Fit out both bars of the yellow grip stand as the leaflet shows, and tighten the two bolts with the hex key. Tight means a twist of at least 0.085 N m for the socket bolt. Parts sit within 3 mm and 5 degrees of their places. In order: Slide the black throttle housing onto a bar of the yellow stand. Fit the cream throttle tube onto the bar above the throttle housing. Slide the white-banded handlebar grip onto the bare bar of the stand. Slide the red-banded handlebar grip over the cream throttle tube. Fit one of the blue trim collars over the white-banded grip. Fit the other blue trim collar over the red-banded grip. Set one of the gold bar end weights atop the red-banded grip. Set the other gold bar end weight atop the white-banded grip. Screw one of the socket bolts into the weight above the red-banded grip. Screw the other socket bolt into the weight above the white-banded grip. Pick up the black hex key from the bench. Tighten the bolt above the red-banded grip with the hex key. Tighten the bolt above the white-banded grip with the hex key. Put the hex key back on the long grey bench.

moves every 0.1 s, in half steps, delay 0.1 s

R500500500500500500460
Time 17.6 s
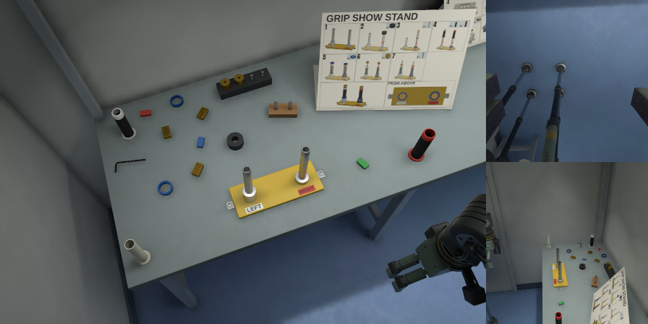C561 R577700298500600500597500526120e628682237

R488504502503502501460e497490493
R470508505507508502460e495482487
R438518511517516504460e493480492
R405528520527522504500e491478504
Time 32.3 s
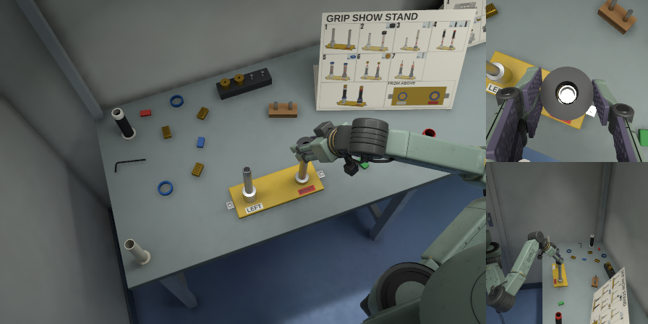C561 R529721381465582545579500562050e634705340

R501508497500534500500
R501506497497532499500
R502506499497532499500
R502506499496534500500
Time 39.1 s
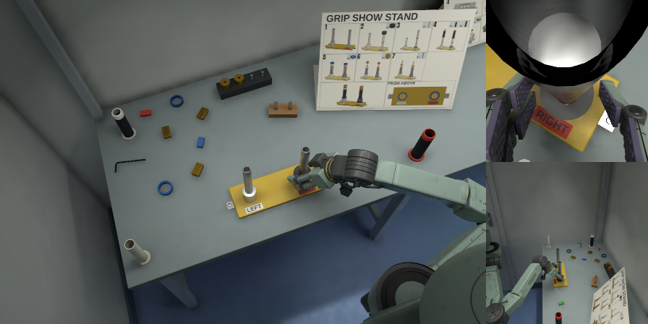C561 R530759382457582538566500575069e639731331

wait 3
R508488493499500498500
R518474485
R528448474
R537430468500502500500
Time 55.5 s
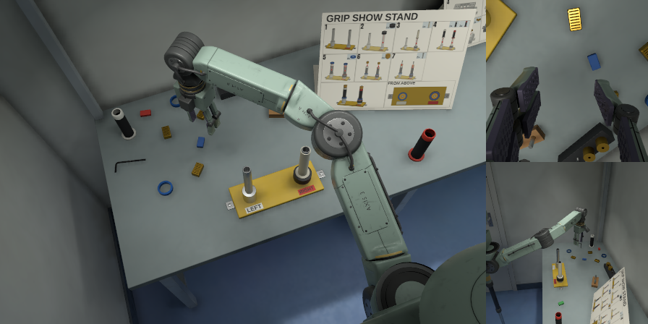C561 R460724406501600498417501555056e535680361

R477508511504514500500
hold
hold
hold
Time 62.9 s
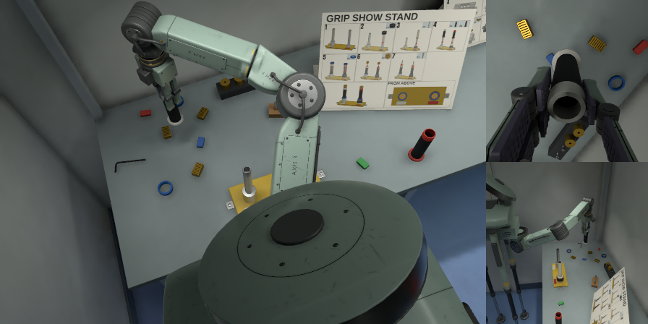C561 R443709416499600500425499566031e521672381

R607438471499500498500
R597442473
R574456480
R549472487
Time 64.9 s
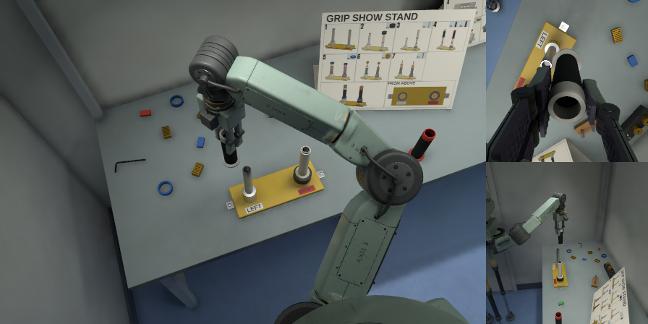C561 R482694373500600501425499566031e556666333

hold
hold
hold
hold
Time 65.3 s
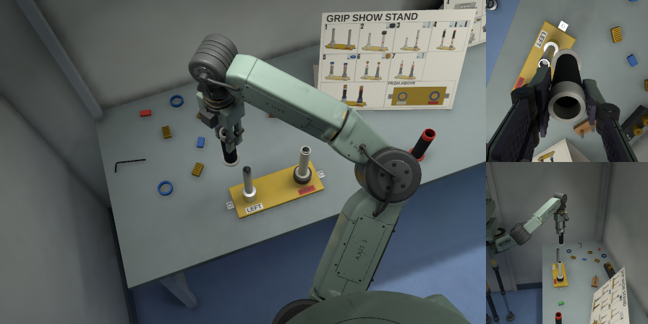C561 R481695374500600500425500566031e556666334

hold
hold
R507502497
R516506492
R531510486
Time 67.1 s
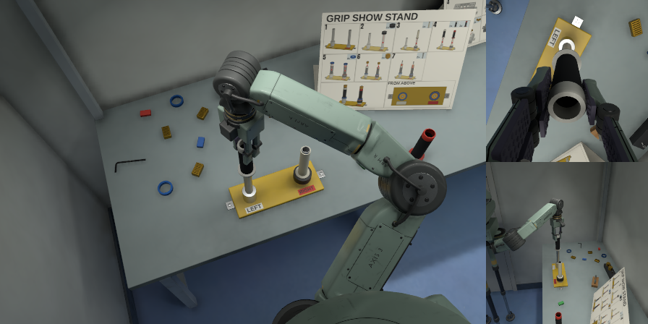C561 R491702370499600499432500573031e566669329

R499508498500532500500
R499508498500534500500
R499502498500534500500
R502498499500534500500
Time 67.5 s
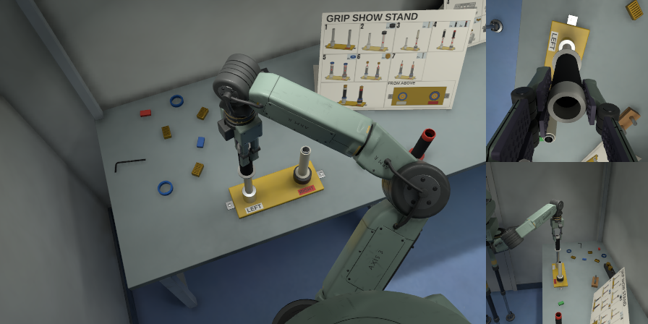C561 R491703369499600499451500587031e567666326

R503502501500532500500
R501506502500534500500
R501506502500534500500
R498506501500532500500
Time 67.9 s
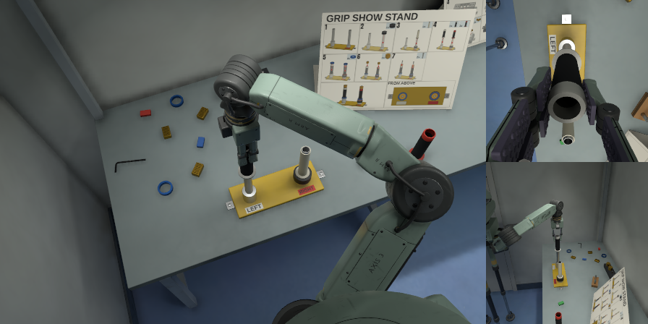C561 R491704369499600500473500596031e567663324

R498506501500532500500
R500506500500532500500
R500504500500526500500
hold
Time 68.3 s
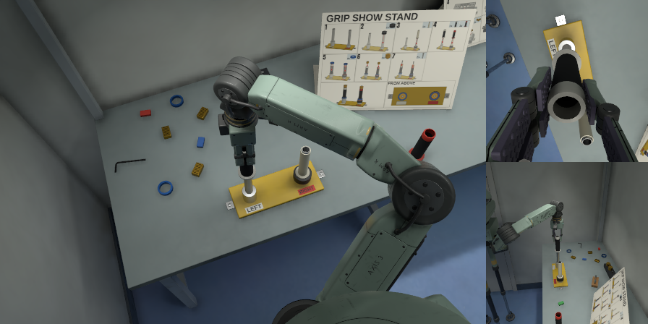C561 R491705370499600500496500600031e566661322

R500500500500504500500
hold
hold
R500508500500494500500e507524517
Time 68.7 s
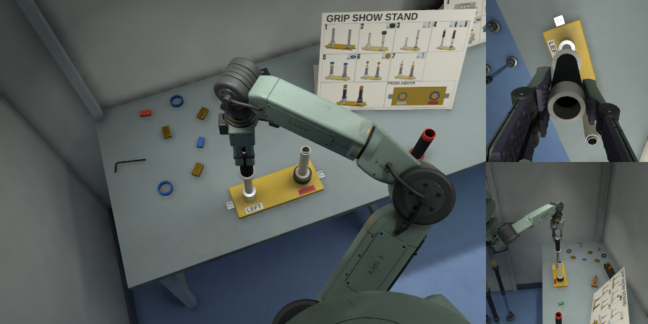C561 R491705370499600500500500600031e566661321

R500518500500490500500e512540525
R500536500500482500500e515554533
R499548498500474500500e515548526
R499556498500470500500e514544520
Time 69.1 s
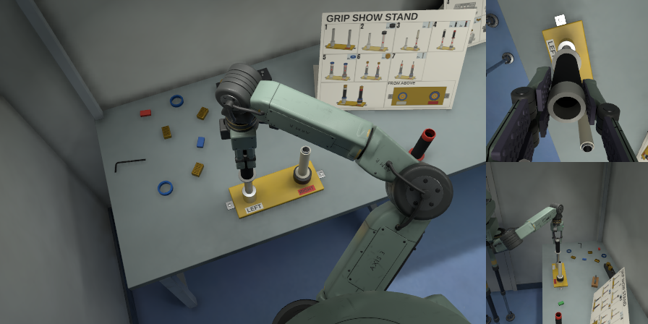C561 R491710369499600500490500600031e568667326

R500560500500468500500
R500562500500468500500
R500560500500468500500
R500554500500468500500
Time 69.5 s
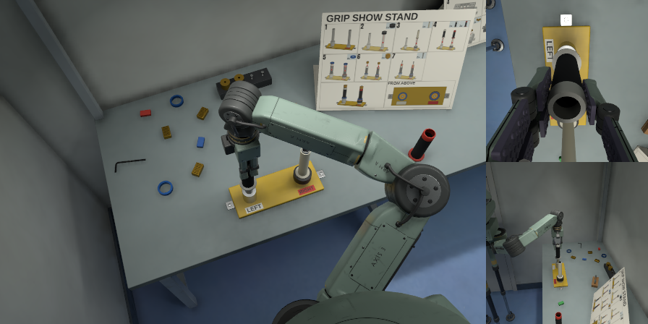C561 R491723369499600500468500595031e571676330

R502546499500468500500
R500530500500468500500
R500520500500468500500
R500512500500468500500
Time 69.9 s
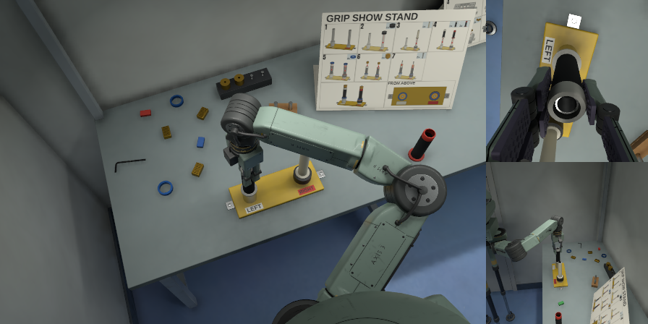C561 R491731369499600499447500585031e572683332

R502508499500472500500e503506501
R500504500500478500500e503496497
R500504500500486500500
hold
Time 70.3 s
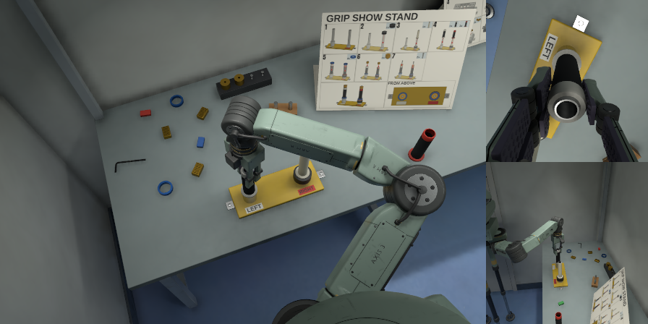C561 R491733369499600499432500573031e573684332

hold
R500500500500500500518
hold
hold
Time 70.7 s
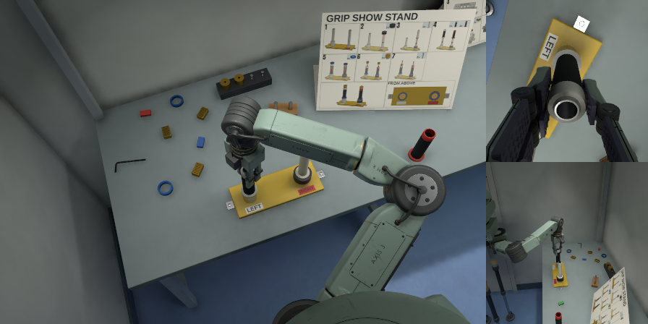C561 R491733369499600500431500572033e573684332

hold
hold
hold
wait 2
R500488500
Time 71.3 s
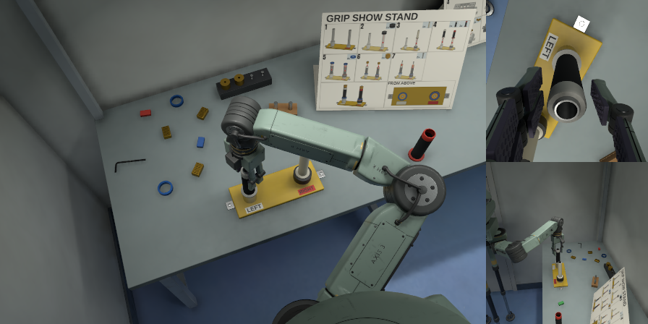C561 R491733369499600499431500572049e573684332

R500470500
R500442500
R503420501
R514416503500498500500
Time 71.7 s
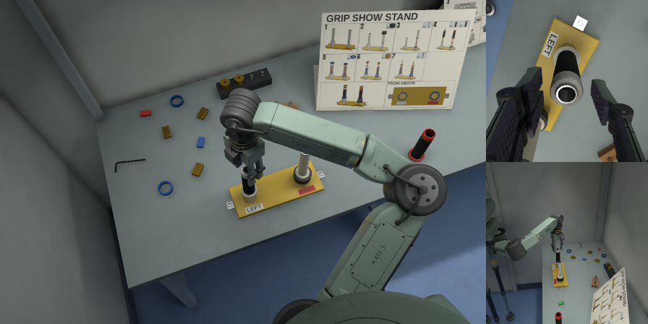C561 R491724369499600500431500572049e572681332

R531424507500496500507
R562448516500492500500e524498478
R589474523500488500500e541518473
R610492530500486500500e553530466
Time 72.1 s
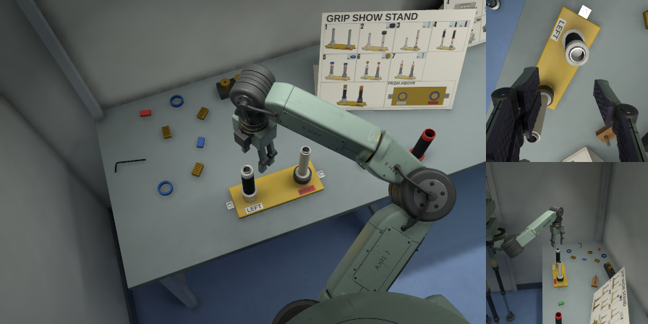C561 R500711372499600500428499569056e573676328

R617500531500484500500e552524458
R622502532499484498500e546502448
R623502534499484498500e539500451
R625500535501484497500e535500452
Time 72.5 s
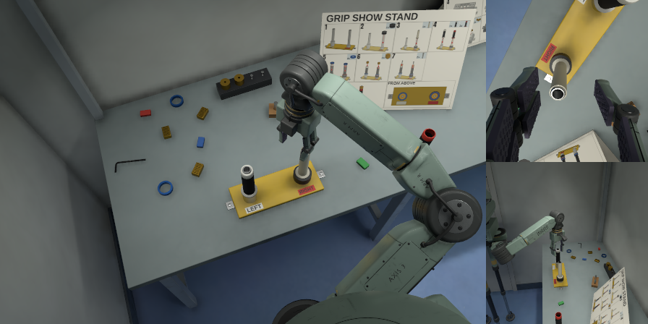C561 R524710378499600499421500561056e583681319

R623502534502484499500e527494455
R623502534502484499500e522496463
R622500532502482499500
R622502532501482497500
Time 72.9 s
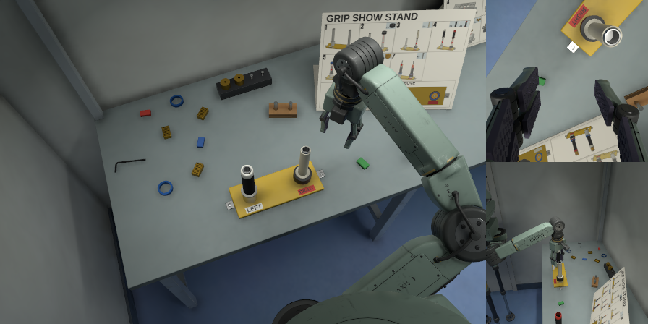C561 R550710385499600500414499551056e590680310

R622504532499484498500e506500489
R620512533499484498500e501492491
R616522534502484499500
R609540532504484499500
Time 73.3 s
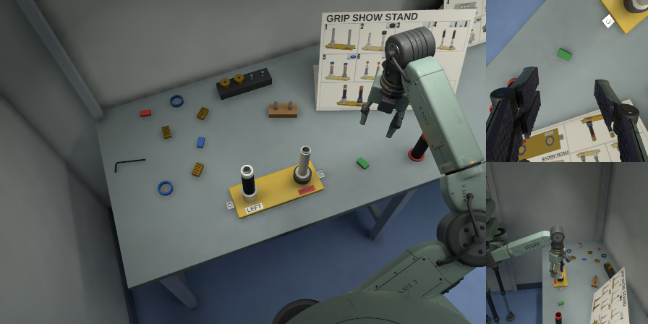C561 R575712391499600499409499540056e591681308

R605556532501484497500
R602568529501484497500
R600572530501482497500
R597568529502484499500
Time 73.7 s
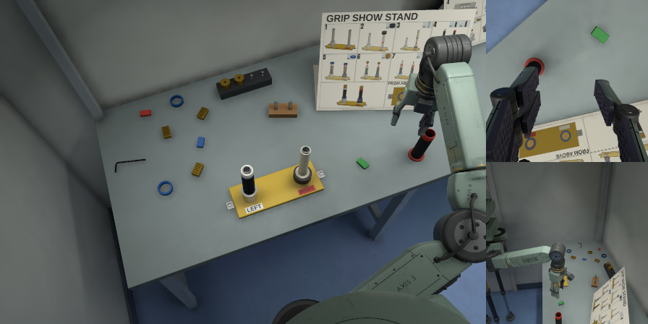C561 R597723397499600499404499530056e593687310

R587562526502486499500
R566550521501490497500
R543532516501492497500
R519516510
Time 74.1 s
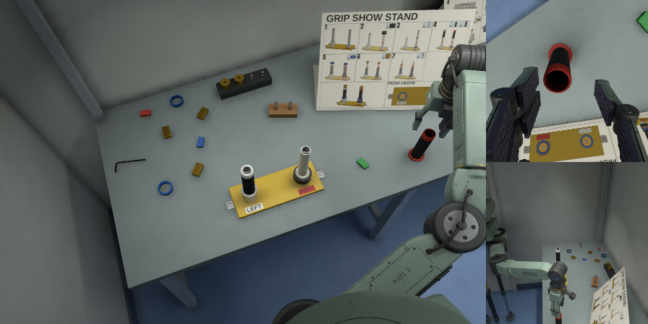C561 R614735401499600499402499521056e591694316

hold
hold
hold
hold
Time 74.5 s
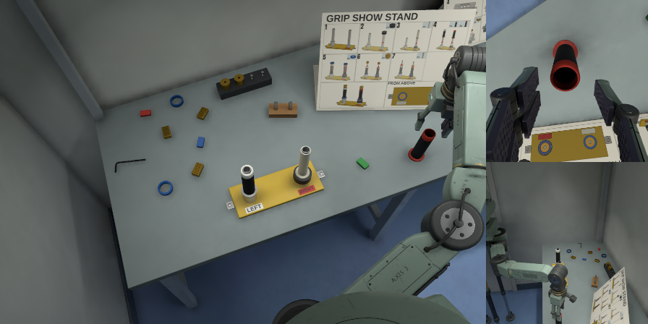C561 R615736401499600500402499520056e591695317

hold
hold
R499500503
hold
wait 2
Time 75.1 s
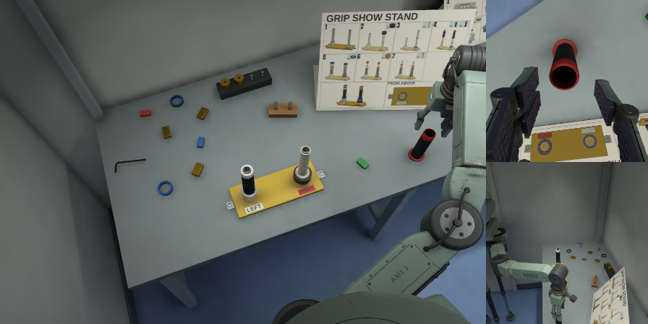C561 R615736402499600500402499520056e590695317

R500500496
R502504493
R501518491
R501532491499500498500
R502542493
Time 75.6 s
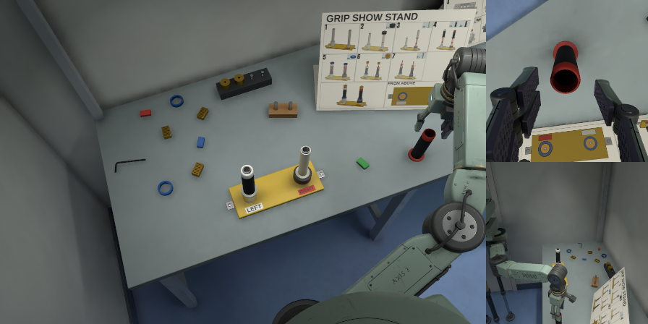C561 R615737401499600500402499520056e592695316

R501544497
R500536500
R500522500
R500510500
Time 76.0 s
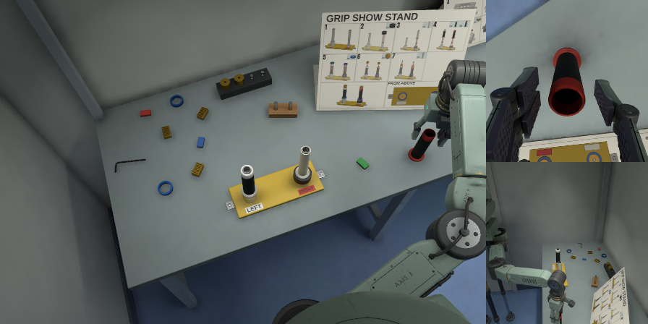C561 R615746400500600500402500520056e594699314

hold
hold
hold
R498500501500500500460
R500500500500500500460
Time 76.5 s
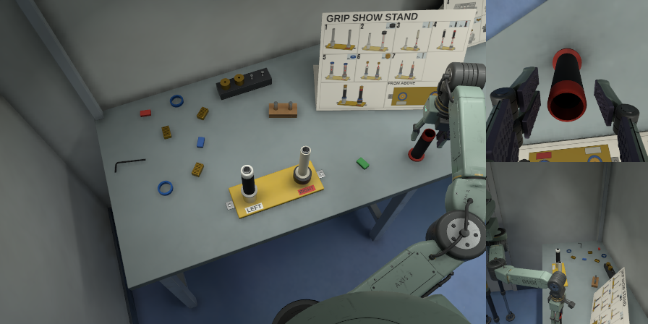C561 R615747400500600500402500520056e594700313

R500500500500500500460
R500500500500500500460
R500500500500500500460
R500500500500500500465
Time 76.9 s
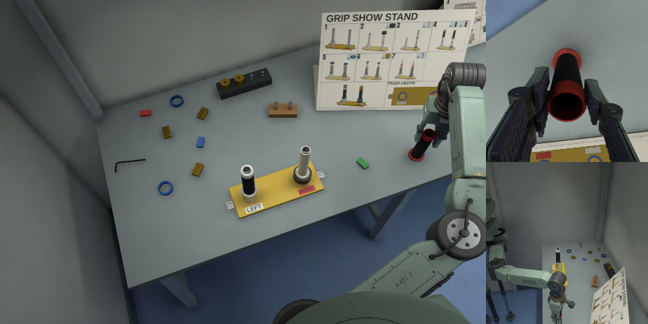C561 R615747400500600500402500520032e594700313

hold
hold
hold
hold
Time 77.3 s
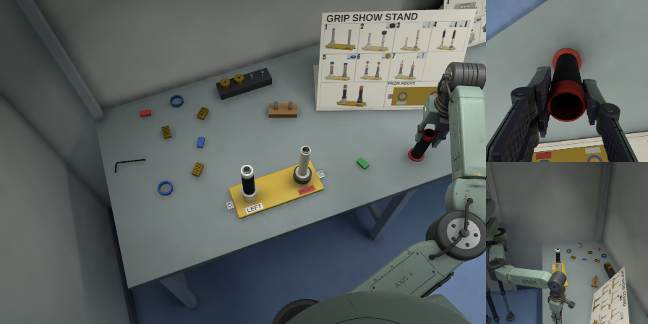C561 R615747400500600500402500520031e594700313

hold
hold
R500486500
R495468498500498500500
R475444497502486499500
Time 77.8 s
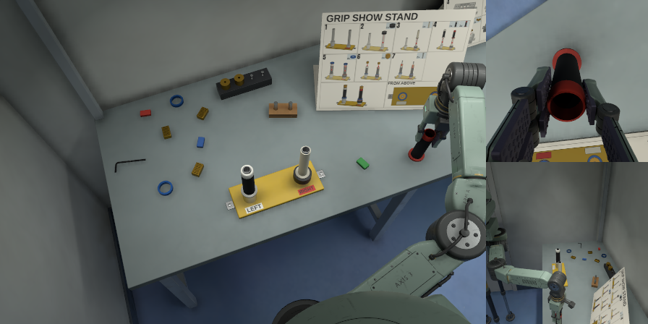C561 R615746400500600500402500520031e594700314

R453430495502474499500
R424428491500458500500
R401434489498444501500
R383436487498436501500
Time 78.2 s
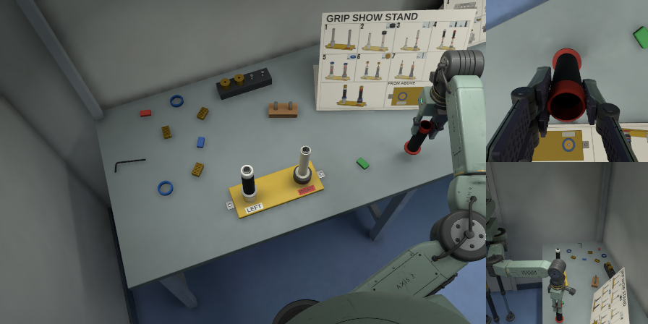C561 R606733399501600501400501503031e594693311

R382434488499434503500
R382436488499434503500
R380436489501434502500
R380436489500434500500
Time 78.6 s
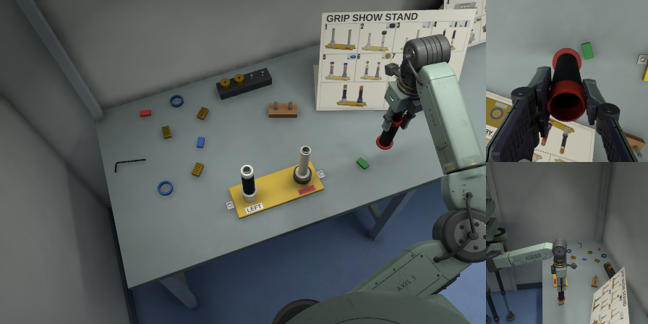C561 R583720397501600501409501458031e592687311

R383436487498436501500
R382438488498434501500
R384438489499434503500
R384438489501436502500
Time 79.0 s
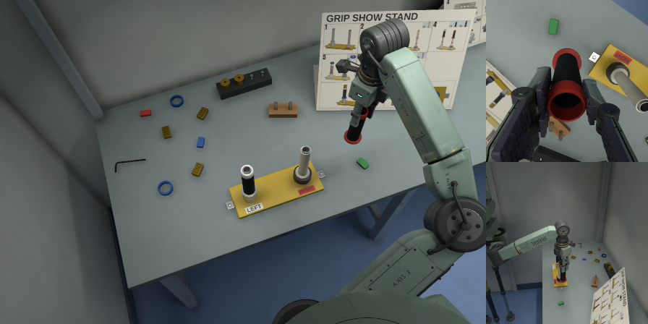C561 R558707394501600501438501422031e586681315

R395444489500444500500
R420458493500456500500
R447472495498470501500
R476486499498486501500
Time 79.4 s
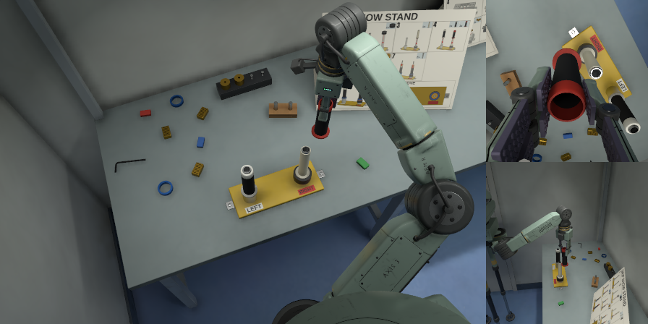C561 R537696392501600501474501403031e578676322

hold
R500500500
hold
hold
hold
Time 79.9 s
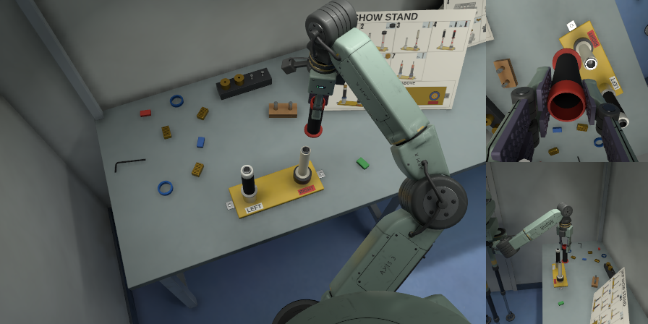C561 R534694392500600500480500402031e576675324

R496502491
R490506480
R482512464
R476518456
R480524459499500498500
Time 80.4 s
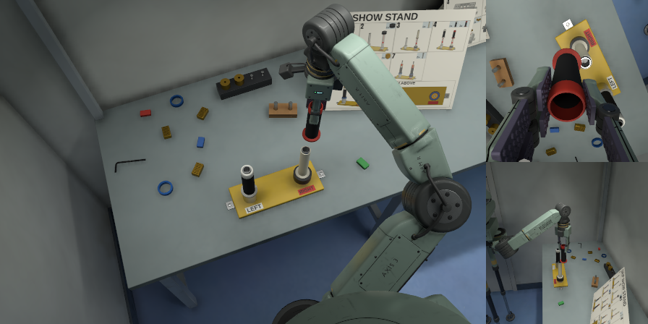C561 R532696388500600500480501402031e578675322

R485524474
R493520488
R499514496
hold
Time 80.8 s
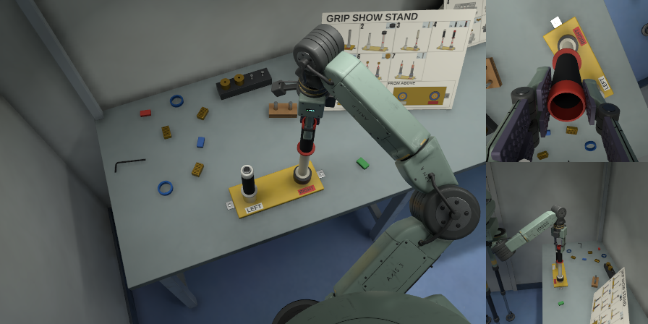C561 R529700382501600500480501402031e581677320

R500502500
hold
hold
R500502500500506500500
R498508501500518500500
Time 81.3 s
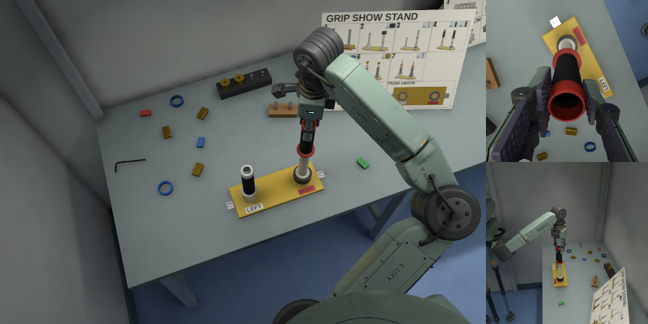C561 R529701382501600500480500402031e582678320

R498512501500530500500
R498510501500534500500
R500510500500534500500
R501504497500534500500
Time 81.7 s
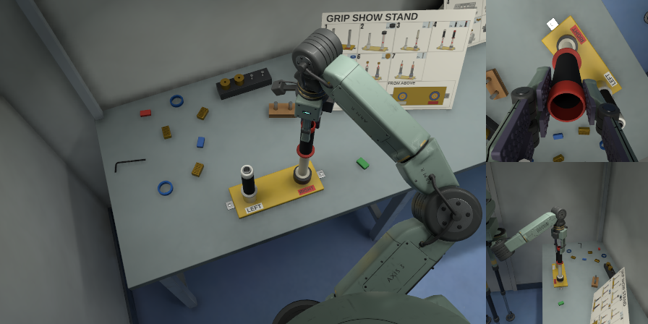C561 R528703382501600500463501407031e582677319

R501500497500532500500
R502502499500534500500
R503506501500534500500
R501506502500534500500
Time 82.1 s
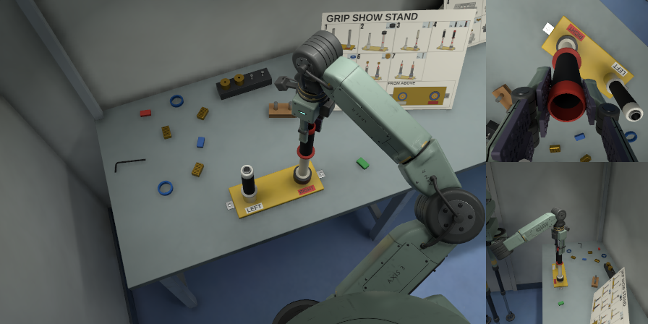C561 R529703382501600500442501418031e582675317

R499506503500532500500
R498502501500532500500
R498502501500534500500
R500504500500534500500
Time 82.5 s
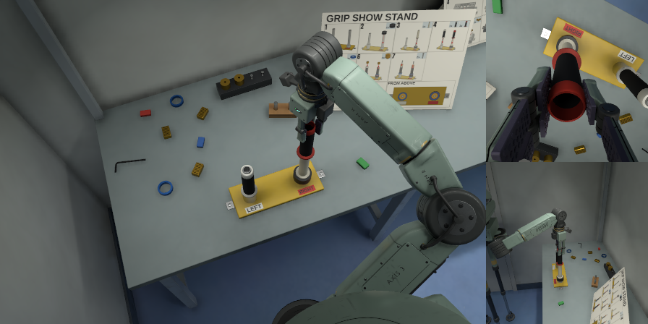C561 R529704382501600500425501434031e582673316

R500504500500526500500
hold
hold
hold
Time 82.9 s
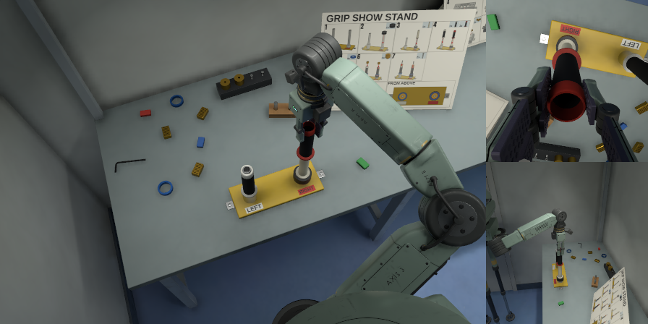C561 R529705382501600499414501449031e581671315

R500508500501496502500
R499518498501490502500
R500534500500482500500
R500546500500474500500
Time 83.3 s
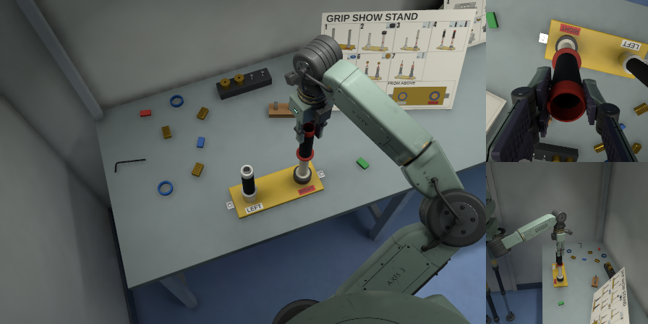C561 R529707382501600500416500446031e582673315

R500556500500470500500
R499558498500468500500
R500560500500468500500
R500560500501468502500
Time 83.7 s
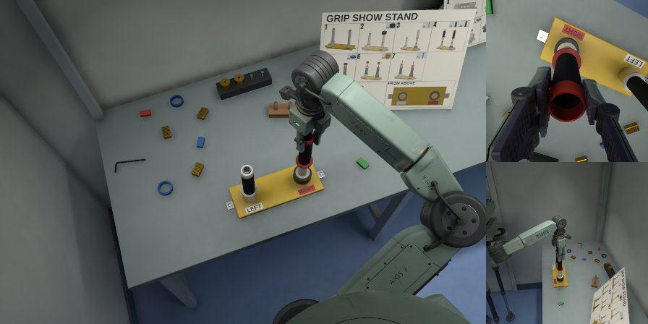C561 R529718382501600500428501430031e585679316

R498556501499468503500
R498544501498468501500
R497530499500468500500
R497520499500468500500
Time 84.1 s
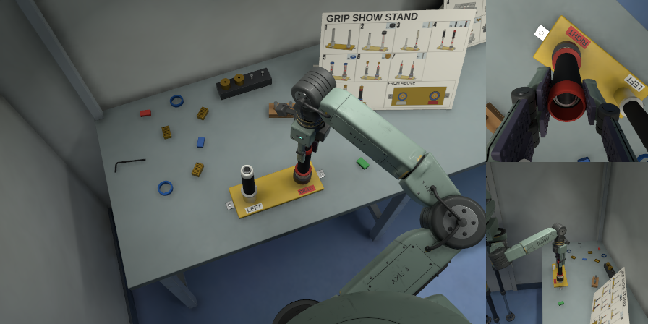C561 R529729382501600499446500416031e588687317

R497512499501468502500
R498512501500470500500e502504499
R498512501500478500500e499490496
R497506499500486500500e498484494
